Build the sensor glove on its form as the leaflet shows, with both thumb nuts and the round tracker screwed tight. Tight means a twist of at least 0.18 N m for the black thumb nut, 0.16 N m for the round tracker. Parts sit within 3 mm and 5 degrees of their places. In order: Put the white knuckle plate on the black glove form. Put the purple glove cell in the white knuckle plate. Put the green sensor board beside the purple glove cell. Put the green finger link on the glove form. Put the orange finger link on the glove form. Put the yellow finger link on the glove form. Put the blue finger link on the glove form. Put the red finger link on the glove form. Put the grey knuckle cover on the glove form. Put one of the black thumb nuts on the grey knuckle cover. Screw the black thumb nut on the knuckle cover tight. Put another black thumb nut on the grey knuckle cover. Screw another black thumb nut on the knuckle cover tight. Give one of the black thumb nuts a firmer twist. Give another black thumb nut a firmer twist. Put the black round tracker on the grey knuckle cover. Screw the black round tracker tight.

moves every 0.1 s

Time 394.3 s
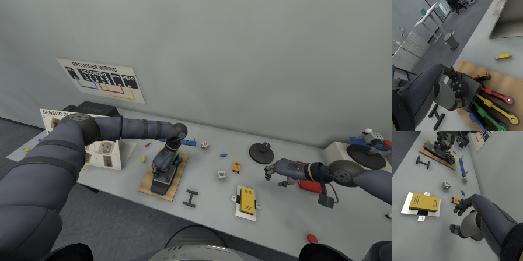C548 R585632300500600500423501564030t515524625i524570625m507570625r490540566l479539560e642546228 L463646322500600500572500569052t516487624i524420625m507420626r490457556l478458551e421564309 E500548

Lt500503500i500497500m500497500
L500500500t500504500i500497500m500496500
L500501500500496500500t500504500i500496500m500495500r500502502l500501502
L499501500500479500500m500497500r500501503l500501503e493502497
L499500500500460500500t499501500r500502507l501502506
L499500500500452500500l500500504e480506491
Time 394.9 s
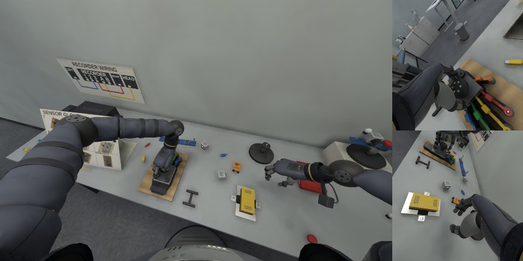C548 R585632300500600500423500564030t515524625i524570625m507570625r490540566l479539560e642546228 L463646322500600500547500588062t516492624i524415625m507415626r490459560l478460554e418566307 E500548

L499500500500451500500r500500502l500500502
L500500500500450500500r500500502l500500502
L500500499500450500500r500500502e468503482
L499500499501451500500r500501503
L499499500501451499500l501500501
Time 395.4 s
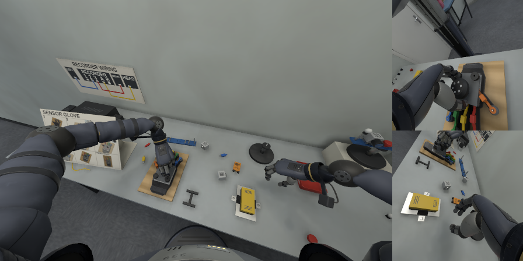C548 R585632300500600500423500564030t515524625i524570625m507570625r490540566l479539560e642546228 L463647322499600500455499589062t515492624i524415625m507415626r490459565l478460558e402568299 E500548

L499500500500450499500l501500501e463499472
L499500499500450499500
L500500499501451500500l500501501
L500500499501452500500e473490474
L501499499501459499500
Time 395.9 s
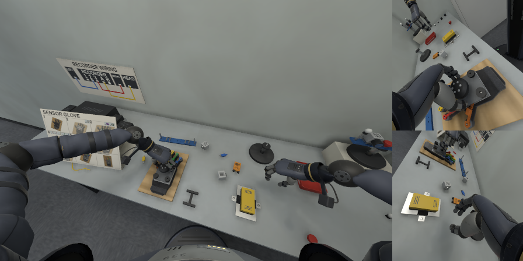C548 R585632300500600500423501564030t515524625i524570625m507570625r490540566l479539560e642546228 L463647322499600499401499516062t515492624i524415625m507415626r490460566l479461559e385566284 E500548

L500499500501466499500e487486488
L500500500501470500500
L501500499500471500500e492495491
L501500498500471499500e491513483
L501499499500472499500e491523479
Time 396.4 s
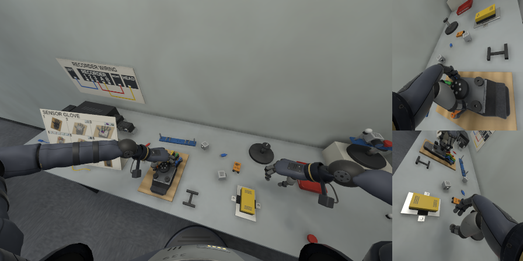C548 R585632300500600500423501564030t515524625i524570625m507570625r490540566l479539560e642546228 L463646322500600499409499458062t515492624i524415625m507415626r490460566l479461559e379564277 E500548

L500500499500470500500e495532477
L499500500500465501500e499539476
L499500501501460501500
L500500502501455500500
L501500502501453500500
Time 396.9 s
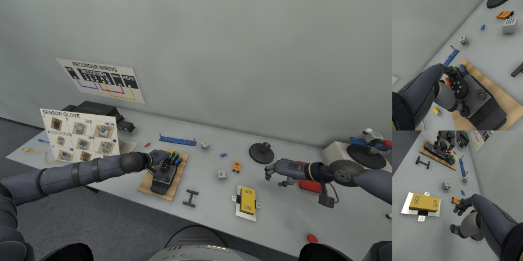C548 R585632300500600500423501564030t515524625i524570625m507570625r490540566l479539560e642546228 L463646322500600499458499409062t515492624i524415625m507415626r490460566l479461559e380582267 E500548

L500500500501467501500
hold
L500501500500498501500
hold
Lt500497500i500503500m500503499
